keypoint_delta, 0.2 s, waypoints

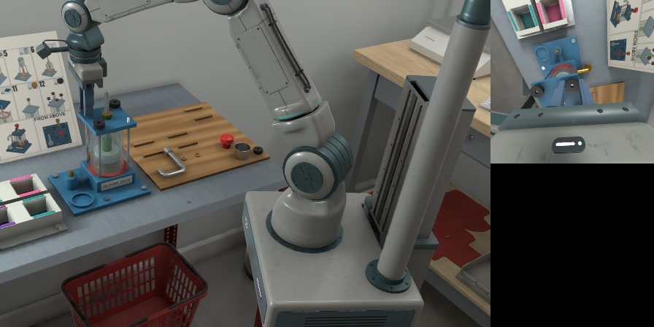R -285 701 1237, 0 100 0, -47 0 88, 25. Base. Camera 1750, 6 55 83, 99 -12 0

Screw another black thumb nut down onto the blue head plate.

R499500501477500500524500499
